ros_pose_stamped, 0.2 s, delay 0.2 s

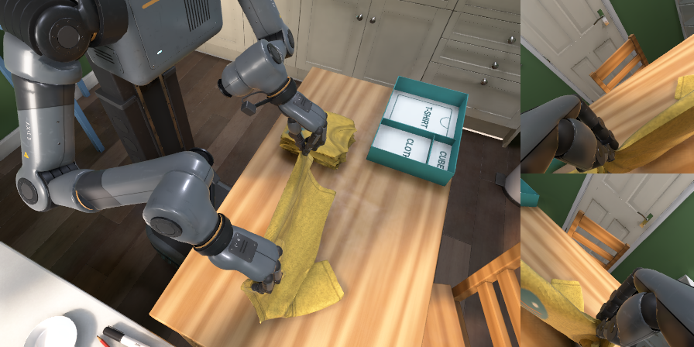R 503 -272 971, 5 1 -100, 96 27 5, 0, tips 16 37 124, 24 52 125, 6 53 125, -13 48 121. L 427 24 974, 5 0 -100, -97 -25 -5, 0, tips 13 -42 123, 24 -50 125, 6 -54 126, -13 -47 120. Base. Camera 626 -442 1541, -34 49 -80, 83 56 -1
right_pose: {position: {x: 0.5027, y: -0.2721, z: 0.9712}, orientation: {x: 0.606, y: 0.795, z: 0.018, w: 0.015}}
right_gripper: {position: 0.0000}
right_thumb: {thumb_x: 0.0162, thumb_y: 0.0368, thumb_z: 0.1243}
right_index: {index_x: 0.0239, index_y: 0.0516, index_z: 0.1253}
right_middle: {middle_x: 0.0056, middle_y: 0.0526, middle_z: 0.1254}
right_ring: {ring_x: -0.0126, ring_y: 0.0478, ring_z: 0.1208}
left_pose: {position: {x: 0.4265, y: 0.0245, z: 0.9742}, orientation: {x: -0.791, y: 0.612, z: -0.018, w: 0.016}}
left_gripper: {position: 0.0000}
left_thumb: {thumb_x: 0.0130, thumb_y: -0.0422, thumb_z: 0.1233}
left_index: {index_x: 0.0237, index_y: -0.0498, index_z: 0.1247}
left_middle: {middle_x: 0.0056, middle_y: -0.0539, middle_z: 0.1259}
left_ring: {ring_x: -0.0126, ring_y: -0.0472, ring_z: 0.1205}
base: {forward: 0.0000, left: 0.0000, turn_left: 0.000}

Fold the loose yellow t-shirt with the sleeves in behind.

right_pose: {position: {x: 0.4617, y: -0.2832, z: 0.9710}, orientation: {x: 0.603, y: 0.791, z: 0.077, w: 0.060}}
right_thumb: {thumb_x: 0.0205, thumb_y: 0.0688, thumb_z: 0.1097}
right_index: {index_x: 0.0218, index_y: 0.0319, index_z: 0.1161}
right_middle: {middle_x: 0.0056, middle_y: 0.0424, middle_z: 0.1202}
right_ring: {ring_x: -0.0131, ring_y: 0.0483, ring_z: 0.1208}
left_pose: {position: {x: 0.3848, y: 0.0128, z: 0.9737}, orientation: {x: -0.787, y: 0.610, z: -0.062, w: 0.074}}
left_gripper: {position: 0.0003}
left_thumb: {thumb_x: 0.0212, thumb_y: -0.0715, thumb_z: 0.1090}
left_index: {index_x: 0.0219, index_y: -0.0323, index_z: 0.1165}
left_middle: {middle_x: 0.0056, middle_y: -0.0418, middle_z: 0.1196}
left_ring: {ring_x: -0.0131, ring_y: -0.0471, ring_z: 0.1205}
base: {forward: 0.0002, left: 0.0000, turn_left: 0.000}
